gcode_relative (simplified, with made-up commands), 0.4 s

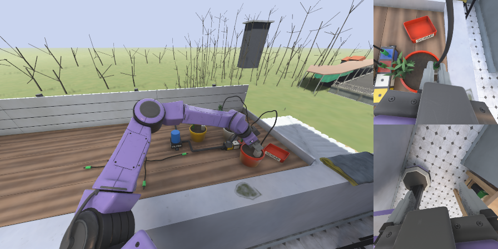R 404 -423 375, 0 0 -100, 0 -100 0, 94. L 675 97 137, 49 -51 -71, -72 -69 0, 12. Base. Head 41 33. Camera 114 59 549, 63 56 -54, 66 -75 0

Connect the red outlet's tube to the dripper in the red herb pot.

T1 G91 G1 X-5.4 Y-0.7 Z0.0 A0.0 B-0.2 C0.0 S94.0
T2 G91 G1 X-0.4 Y1.5 Z-13.4 A0.8 B0.6 C0.1 S0.4
